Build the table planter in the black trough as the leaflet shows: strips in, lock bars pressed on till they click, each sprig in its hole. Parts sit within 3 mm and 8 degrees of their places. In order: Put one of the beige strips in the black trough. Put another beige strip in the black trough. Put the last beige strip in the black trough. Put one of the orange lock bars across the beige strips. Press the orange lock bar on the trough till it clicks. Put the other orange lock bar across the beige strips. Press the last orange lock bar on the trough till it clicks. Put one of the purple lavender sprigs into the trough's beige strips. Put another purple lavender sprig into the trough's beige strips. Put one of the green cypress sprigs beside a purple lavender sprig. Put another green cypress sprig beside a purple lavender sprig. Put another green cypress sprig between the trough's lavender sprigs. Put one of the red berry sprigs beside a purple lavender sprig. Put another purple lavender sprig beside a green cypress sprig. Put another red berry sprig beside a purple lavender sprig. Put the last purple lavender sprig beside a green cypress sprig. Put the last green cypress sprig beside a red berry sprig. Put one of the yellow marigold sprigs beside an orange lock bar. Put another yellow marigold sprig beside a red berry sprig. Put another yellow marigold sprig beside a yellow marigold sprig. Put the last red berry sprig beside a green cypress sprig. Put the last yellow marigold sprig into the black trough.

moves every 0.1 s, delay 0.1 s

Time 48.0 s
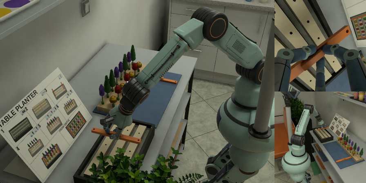C536 R469707471461591515487479597018t500482646i513507646m484509646e557604498

R487509462
R487508462i499500500
R487508462
R487509463
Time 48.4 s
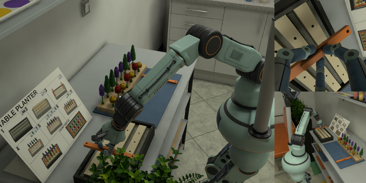C536 R464711454462591515488479597018t500482646i513507646m484509646e552616488

R487509463
R488508465
R493505478
R497502493
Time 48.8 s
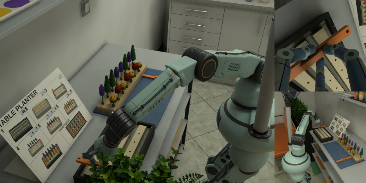C536 R458714438462591515488479597018t500482646i513507646m484509646e548634478

hold
hold
R503505499500499502500
R505510499501498503500
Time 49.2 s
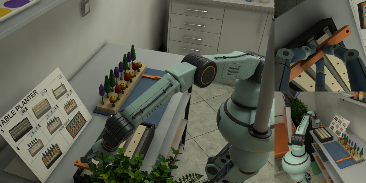C536 R457715434461591514488479597018t500482646i513507646m484509646e548637477

R504510499500498502500
R502510499500499501500
R500510500
R500509500
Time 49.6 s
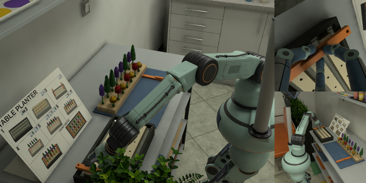C536 R458719434458590514486479597018t500482646i513507646m484509646e549635477

R500505500
hold
hold
Rt500503499i500499500m503497499
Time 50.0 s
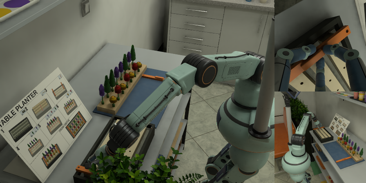C536 R458722434458590514486478597018t500482646i513507646m484509646e549636476

Rt500501500i500499500m501500500
Rt500498500i502501500m498501500
Rt500496500i504503500m496502500
Rt500492500i508506500m493503500
Rt500492500
Rt500496500m497501500
Rm498501500
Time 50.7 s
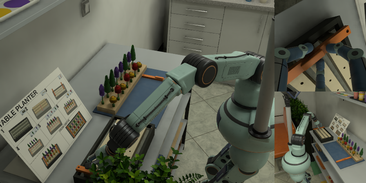C536 R458722434458590514486478597032t500474646i520511646m479513647e549636476

hold
Ri501500500
R500494501
R501483502m499500500
R504482506
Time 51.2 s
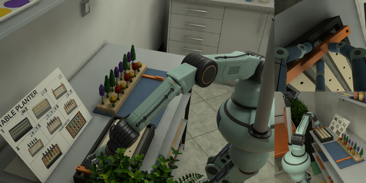C536 R458721434458590514486478597036t500473646i522513646m477513646e549635477

R509491513
R509501514
R505507508m501500500
R502512502
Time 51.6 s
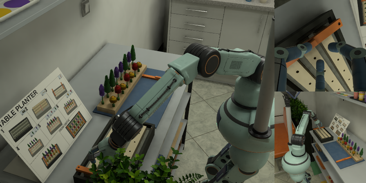C536 R461717438458590514486478597036t500474646i522513646m477513646e551627480

R501516501t500499501
R501517502
Rt500495503
Rt500493504
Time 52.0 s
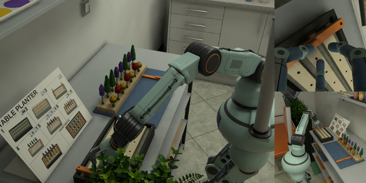C536 R461718437457589512486480597032t500479643i522513646m478513646e551627480

Rt500492505
Rt500491505
Rt500490506
Rt500489506
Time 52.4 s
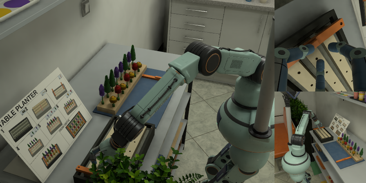C536 R461718437457589512486481597032t500479644i522513646m478513646e551626480

R501510505t500488506
R500500505t500487505
R497497498
R490498486t500491502
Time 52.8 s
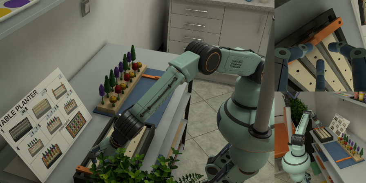C536 R461716439458590513487480597036t500474648i522513646m478513646e551625481

R490503483
R495510491t500505498
R499514498t500508497
R499515500
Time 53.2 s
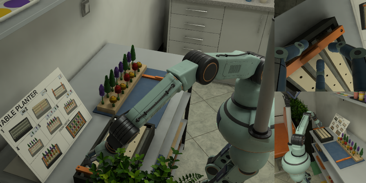C536 R458718434458590514486478597041t500466650i522513646m478513646e549634477

R500512500t500504498
R500506500
hold
hold
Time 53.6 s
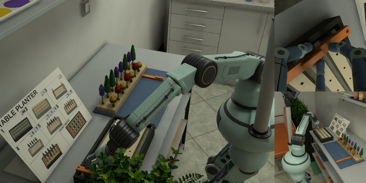C536 R458722434458590514486478597035t500474646i522513646m478513646e549636476

Rt500511500i490494500m509494500
hold
Rt500504500i497499500m502498500
Rt500502498i496498498m503497498
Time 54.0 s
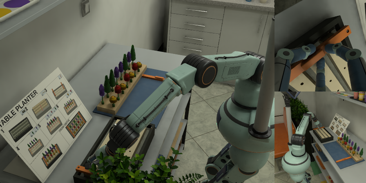C536 R458723434458590514486478597020t500482647i515509647m484510647e549636476

Rt500504497i495497496m506495496
Ri495497497m506495497
Rt500506498i495497498m507495497
Ri496498499
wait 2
R500498500i496497498
R500497500m507494497
R500497500
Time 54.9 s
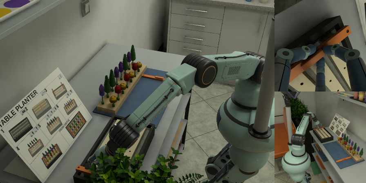C536 R458722434458590514486478597018t500482646i513507645m485510646e549636476

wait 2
Rt500505498i498499499m506496497
Rt500502500i499500500m502499499
Rt500499500i501501500m499501500
Rt500497500i503502500m497502500
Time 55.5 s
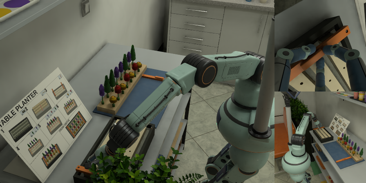C536 R458722434458590514486478597019t500481647i513507645m483510647e549636477

Rt500495500i505503500m496502500
Rt500493500i508504501m494503500
Rt500496500i507504501m496502500
Rt500498500i505503501
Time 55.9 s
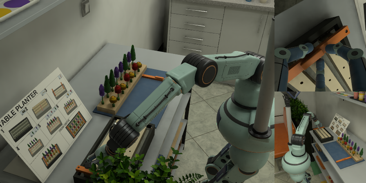C536 R458722434458590514486478597031t500475647i518511646m479512647e549636477

hold
hold
R502484505
R505470512
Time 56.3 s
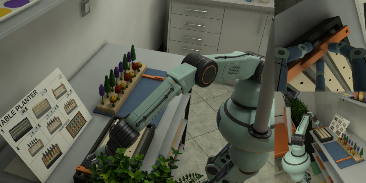C536 R459721434458590514486478597035t500474647i522513646m478513647e549636477

R511476528
R517492543
R520499550
R521500551
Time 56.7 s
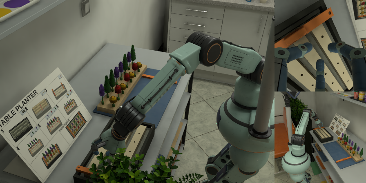C536 R464713448458589514486478597035t500474647i522513646m478513647e552619484

R521500552
R521500551
R521500550
R521500551
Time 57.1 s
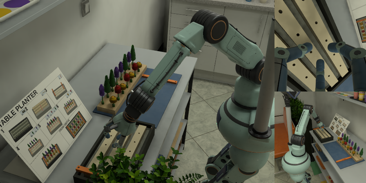C536 R473713470458589514486479597035t500474647i522513646m478513647e557604497

R520500551501500497500
R518501550502499496500
R514501545504496495500
R510501540507492494500
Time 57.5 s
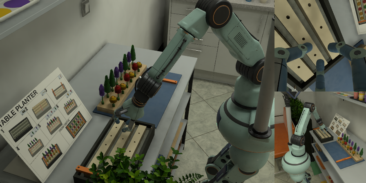C536 R481713492460591515484477596035t500474647i522513646m478513647e562595509

R505501532509489495500
R501502527510487495500
R500502522511486494500
R500502520511486493500
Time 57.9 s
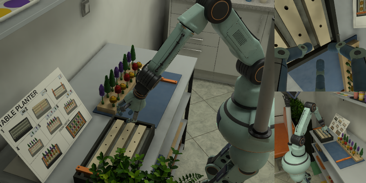C536 R483713506465591520465467588035t500474647i522513646m478513647e563593515

R500502519510486492500
R500502519508486491500
R501501519508486491500
R502501519508486491500
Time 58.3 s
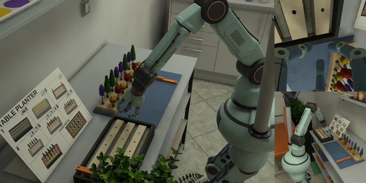C536 R484714515471592525443462573035t500474647i522513646m478513647e561594517

R503502518507486490500
R503502517506486489500
R503502516506486489500
R504502516505486489500
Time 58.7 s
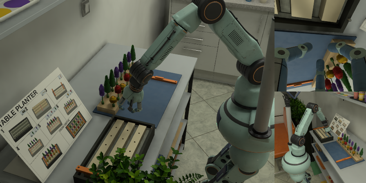C536 R485715522478593528426465557035t500474647i522513646m478513647e560595519

R504501516504486489500
R504501515504485489500
R505501514503485489500
R505501514502485489500
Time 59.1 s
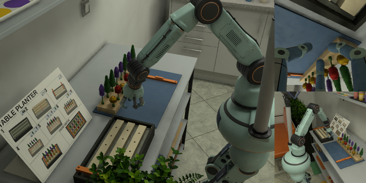C536 R487716529488594531409477534035t500474647i522513646m478513647e558596522

R505501513501485489500
R505501513501485489500
R506501512500485489500
R506501511499485489500
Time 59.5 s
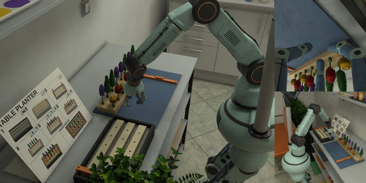C536 R490716535497595530401493512035t500474647i522513646m478513647e557597525

R505501511499485489500
R506501511498485489500
R506501510497485489500
R506500509497485490500
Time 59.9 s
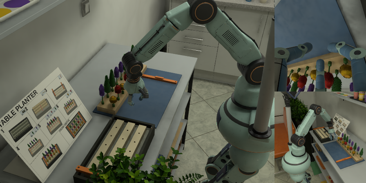C536 R493717540506596528401509489035t500474647i522513646m478513647e555598527

R506500509497485490500
R506500509495485490500
R506501508494485491500
R506500507494485491500
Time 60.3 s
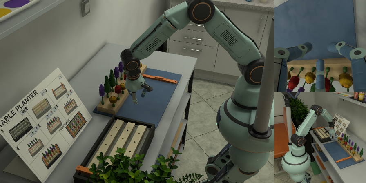C536 R495717543513596524407520468035t500474647i522513646m478513647e554599530

R506500507494485491500
R505500506494485492500
R505500506493485493500
R505499505492485493500
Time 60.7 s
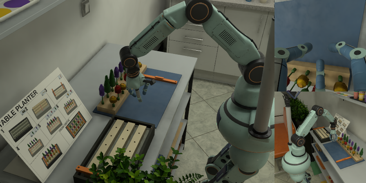C536 R498717546521596518423528443035t500474647i522513646m478513647e553601533

R505499505492485493500
R505499505492486493500
R503499503495491496500
hold
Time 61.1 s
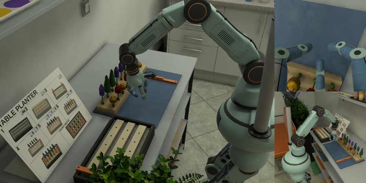C536 R501716548527596512439526425035t500474647i522513646m478513647e553602536

hold
R502500502496494497500
R504499504492487495500
R504499504490485496500
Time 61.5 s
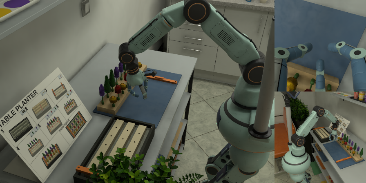C536 R501716548529595510446524419035t500474647i522513646m478513647e552602537

R504498503490486496500
R504498503489485496500
R504498504489485496500
R503498504489485497500
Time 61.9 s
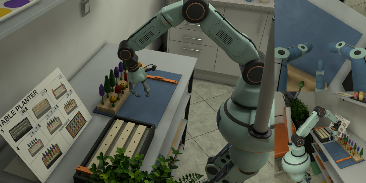C536 R503715550533594501467513406035t500474647i522513646m478513647e552603540

R503498503489486497500
R503497502488486498500
R503497502488486499500
R503498504488486500500
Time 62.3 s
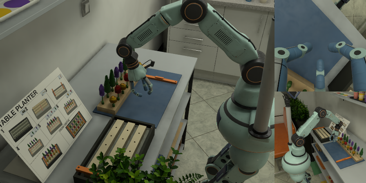C536 R505714551537593493489497401035t500474647i522513646m478513647e551604542

R504498507489486500500
R508499517490488499500
R513500530493492499500
R517502541496496500500
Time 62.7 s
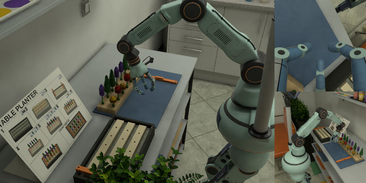C536 R508713556539591485508481402035t500474647i522513646m478513647e552605547

R519503547
R520504550
R520504551
R521504551
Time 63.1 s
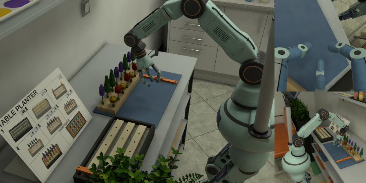C536 R515714574539591484510478403035t500474647i522513646m478513647e555605557

R521503551
R520503550
R520504550
R520504550
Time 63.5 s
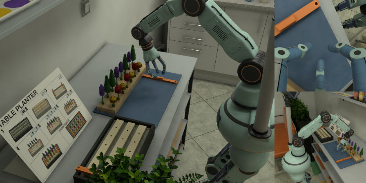C536 R525716599539591483509478403035t500474647i522513646m478513647e558607568

R519503547
R512502528
R504501510
hold
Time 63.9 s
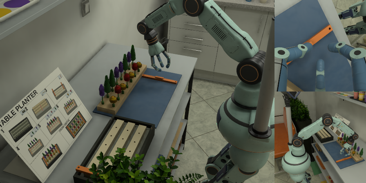C536 R532717615539591483509478403035t500474647i522513646m478513647e562611577

hold
R500521500
R500540501501499500500
R499537501
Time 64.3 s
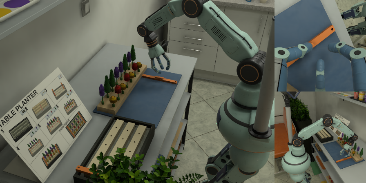C536 R532724615539591484510479403035t500474647i522513646m478513647e560613578

R499525500
R500519499
R500517500
R500510501
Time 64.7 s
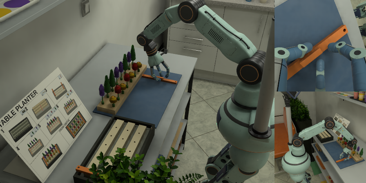C536 R531735615540591485510479403035t500474647i522513646m478513647e557620580

R500504500
hold
Rt500505500i496497500m505496500
Ri497498500m503497500
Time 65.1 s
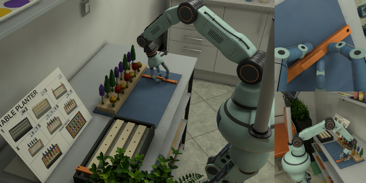C536 R531736615539591485510480403034t500475646i522513646m478513647e556622581

Rt500504499i495497498m505496498
Rt500506498i491495497m508494497
Rm508495497
hold
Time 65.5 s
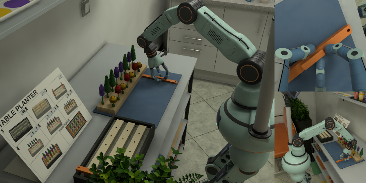C536 R531737615539591485510480403020t500481645i515508644m484509645e556622581

Rt500503499i499500500m503498499
hold
Rm502497499
R500498500
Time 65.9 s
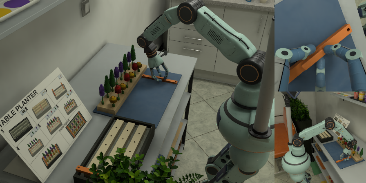C536 R531737615539591485510480403020t500481646i514508645m485510646e556622581

R500487500
R499476497
R494471483
R489473467
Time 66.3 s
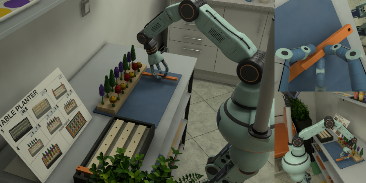C536 R531731615539591485510480403020t500481646i514508645m484510646e558618579

R486476458
R485479455i499498499m504496498
R484480454t500504499i498498499m505496497
R484481453i497497498m505495496
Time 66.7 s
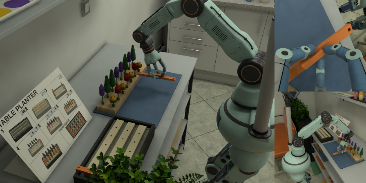C536 R525719595539591486511480403020t500481646i514508645m484509646e558609569

R484483453t500505498m505495497
R483486452t500506498i496498499
R483490451
R483493451500499500500
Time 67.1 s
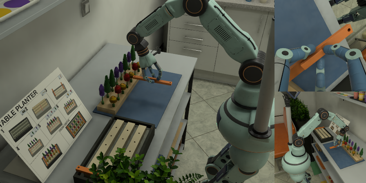C536 R517712575539591486511480403019t500481646i514507644m485509645e557603557

R483496451
R483499451499500500500t500504498i498498499m504495498
R483501451t500505498i498498498m505495497
R483502451i497497498m506494497
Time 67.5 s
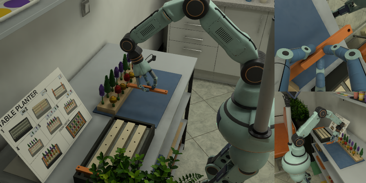C536 R510711553540591487512480403019t500481646i513508645m484509646e554602547

R484503456i498498499m505495498
R486503461t500504498i499499499m504496498
R488503464t500505498i498498499m505495498
R488504465t500504498i500499499m503496498
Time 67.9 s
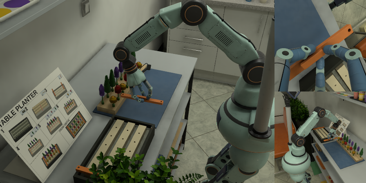C536 R504712536540591486511480403019t500481646i514507645m484509646e550605538

R487504465i500499500
R487505464500500500500
R488505464
R488505463
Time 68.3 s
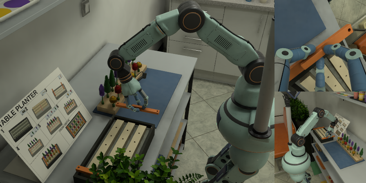C536 R498714518540591487512481403019t500481646i514507645m484509646e546609530

R487505464
R488505467
R493503479
R498501493
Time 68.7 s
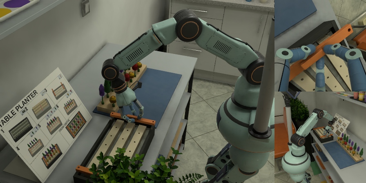C536 R493716505540591487512481403019t500481646i514507645m484509646e543614523

hold
hold
hold
R498503500500499503500
